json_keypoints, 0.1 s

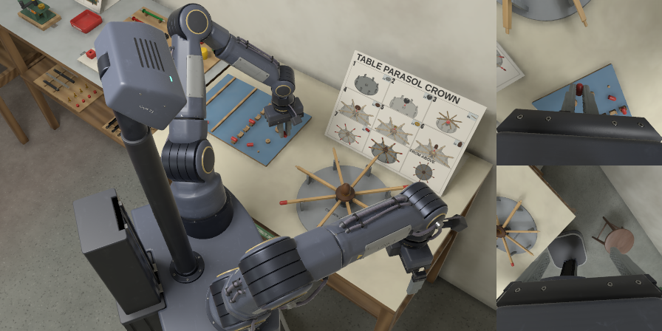R 404 -261 332, 0 0 -100, -15 -99 0, 110. L 387 358 100, 0 1 -100, -100 3 0, 12. Base. Camera 3 -648 1364, 15 59 -80, 94 -34 -8
{"right": {"points": [403.8, -261.4, 451.6, 413.7, -196.9, 331.7, 393.8, -325.3, 331.4]}, "left": {"points": [386.8, 357.2, 220.5, 371.1, 358.5, 100.5, 402.6, 357.4, 100.4]}, "base": [0.0, 0.0, 0.000]}

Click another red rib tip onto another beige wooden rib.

{"right": {"points": [403.6, -261.3, 451.6, 413.5, -196.7, 331.8, 393.6, -325.1, 331.4]}, "left": {"points": [371.2, 292.0, 220.7, 361.3, 295.2, 100.8, 381.1, 290.1, 100.7]}}
